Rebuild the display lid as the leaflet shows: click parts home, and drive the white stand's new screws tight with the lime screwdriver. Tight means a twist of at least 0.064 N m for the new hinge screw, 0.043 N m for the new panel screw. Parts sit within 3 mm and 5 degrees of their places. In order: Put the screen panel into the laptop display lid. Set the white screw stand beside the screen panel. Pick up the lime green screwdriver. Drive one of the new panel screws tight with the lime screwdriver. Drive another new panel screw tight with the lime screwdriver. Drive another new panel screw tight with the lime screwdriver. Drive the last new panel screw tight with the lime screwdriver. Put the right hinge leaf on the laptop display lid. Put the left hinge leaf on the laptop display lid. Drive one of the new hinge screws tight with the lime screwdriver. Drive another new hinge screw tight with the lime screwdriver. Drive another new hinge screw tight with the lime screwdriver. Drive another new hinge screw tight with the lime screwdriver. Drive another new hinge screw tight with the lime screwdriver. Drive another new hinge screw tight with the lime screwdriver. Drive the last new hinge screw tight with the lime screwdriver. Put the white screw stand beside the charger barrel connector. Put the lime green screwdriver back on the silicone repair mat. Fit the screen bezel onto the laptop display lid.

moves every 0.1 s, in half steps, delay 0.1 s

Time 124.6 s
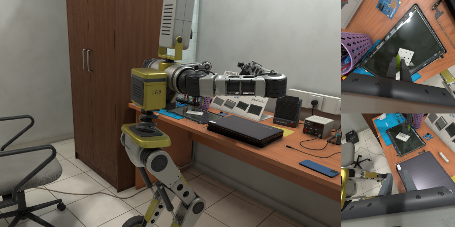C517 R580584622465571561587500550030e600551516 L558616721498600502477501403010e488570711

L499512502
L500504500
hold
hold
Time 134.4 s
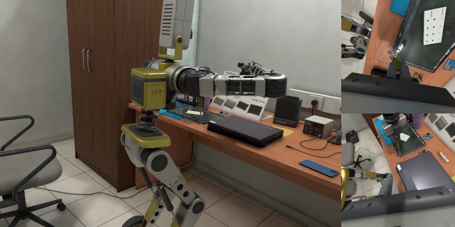C517 R580584622465571561587500550030e600550516 L551619679499600502578500563010e488570712

L499504502499622504500
L499504502499622504500
L499504502499622504500e504488501
L499504502499622504500
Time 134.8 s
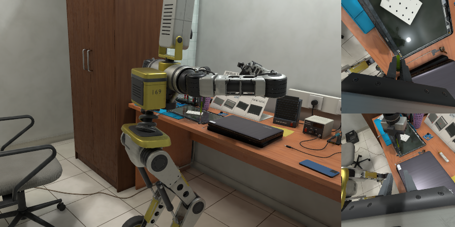C517 R580584622465571561587500550030e600551516 L552619679499600501597501477010e488568712

L499504502499622504500
L500504500499620504500
L500504500499620504500
L498504499499622504500
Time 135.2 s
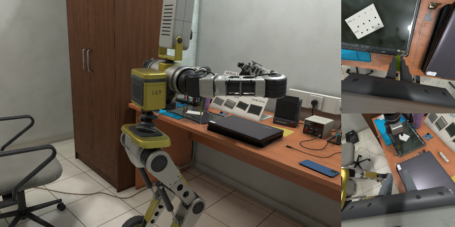C517 R580584622465571561587500550030e600551516 L552619679499600501543502410010e489567712

L498504499499622504500
L498504499499614502500
L498504499499572502500
hold
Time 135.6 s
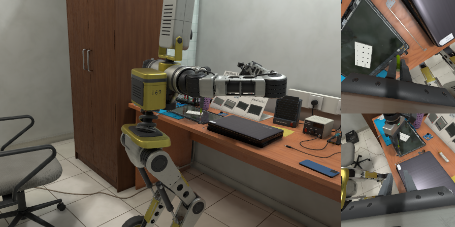C517 R580584622465571561587500550030e600551516 L552619679499600501470501405010e489567712

L499504502501506503500
hold
L497504501
hold
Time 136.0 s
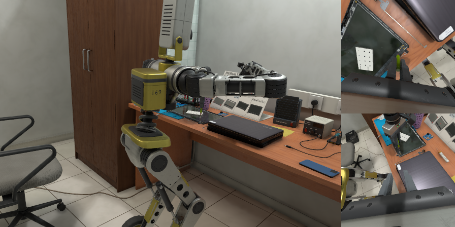C517 R580584622465571561587500550030e600551516 L552619679498600502467501405010e489567712

hold
L497500501
L499494502500490500500
L499494502501450498500e500490500
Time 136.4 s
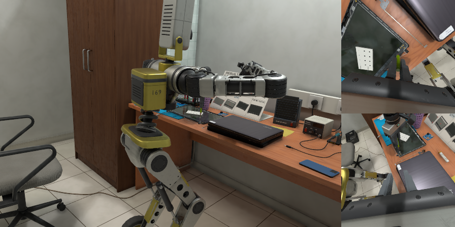C517 R580584622465571561587500550030e600551516 L552618679498600502470501405010e489567712

L500496500503406499500
L500500500503384499500
L499500502503380499500
L499500502503378497500
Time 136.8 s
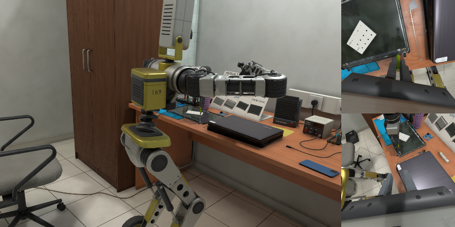C517 R580584622465571561587500550030e600551516 L552618679498600502546503411010e489566712

L497500501503378497500
L497500501501380498500
L498500499501380498500
L498500499503380497500
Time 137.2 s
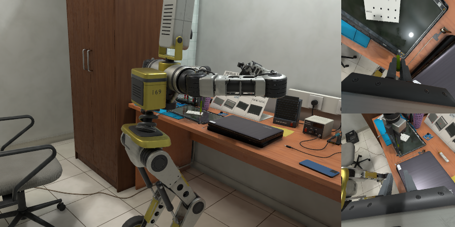C517 R580584622465571561587500550030e600551516 L551618679498600501598502481010e488568712

L498500499503380497500e500496500
L498500499503380499500
L499500497503378499500
L499500497503378497500
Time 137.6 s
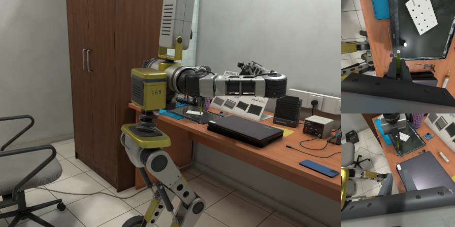C517 R580584622465571561587500550030e600551516 L551618679498600502576501565010e488568712

L501500498503380497500
L501500498501380498500
L501500498503380499500
L501500498503380497500
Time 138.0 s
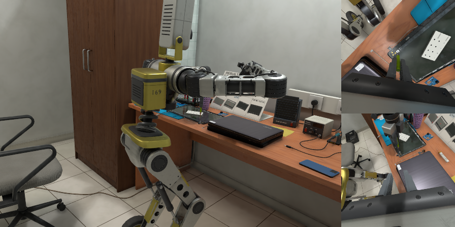C517 R580584622465571561587500550030e600551516 L551618679498600501496498600010e489570711

L501500498503380497500
L500500500503378499500
L502500501503378499500e503502499
L503500499503380499500
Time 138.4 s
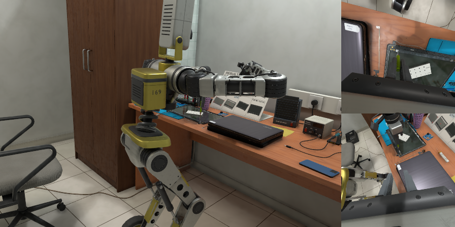C517 R580584622465571561587500550030e600551516 L551618679498600502419497559010e489571711

L503500499503380497500
L502502501503380497500
L502500501503380499500
L502500501501380498500e500502500
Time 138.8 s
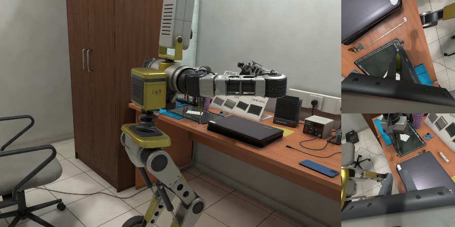C517 R580584622465571561587500550030e600550516 L552618678498600502404499473010e489573711

L502502501503388499500
L499504502503428499500
L500506500
L500506500
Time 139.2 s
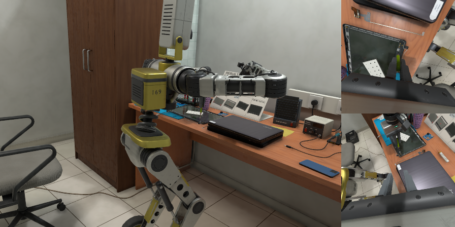C517 R580584622465571561587500550030e600551516 L552619679498600502431500427010e489573711

L500504500500508500500
L500504500497550501500
L498504499497596501500
L498504499497618501500
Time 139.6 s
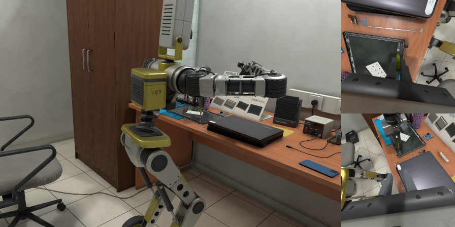C517 R580584622465571561587500550030e600551516 L552619679498600502410499456010e489573711

L498504499497622503500
L496504499497622503500
L496504499497622503500
L496504499497624503500e499488502
